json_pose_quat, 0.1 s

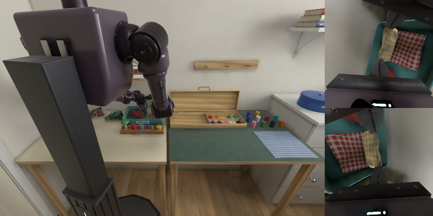R 641 -48 910, 63 23 -74, 72 19 67, 2. L 609 57 912, 70 1 -71, -66 -39 -65, 3. Base. Camera -376 -418 1482, 83 29 -48, 31 -95 -2
{"right": {"position": [0.641, -0.048, 0.910], "rotation": [0.194, 0.561, 0.746, 0.303], "gripper": 0.002}, "left": {"position": [0.609, 0.057, 0.912], "rotation": [0.213, -0.772, 0.511, -0.312], "gripper": 0.003}, "base": [0.000, 0.000, 0.000]}

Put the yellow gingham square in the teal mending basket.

{"right": {"position": [0.637, -0.050, 0.906], "rotation": [0.190, 0.562, 0.748, 0.297], "gripper": 0.004}, "left": {"position": [0.605, 0.056, 0.909], "rotation": [0.205, -0.775, 0.514, -0.306], "gripper": 0.006}}
